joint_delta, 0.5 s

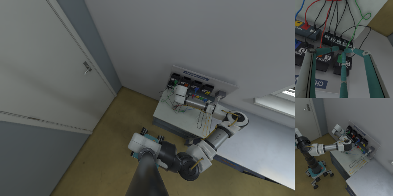R joints 98 34 -113 118 52 -65 12, 639 -38 1020, 52 9 -85, 5 99 14, 13, tips 0 -26 199, 6 4 200, -6 3 199. Torso joints 437. Base. Camera 37 19 1940, 38 18 -91, 41 -91 0

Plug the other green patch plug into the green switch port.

R479528495569528357703499t500500500i499500500m500500500 T502 B500500500
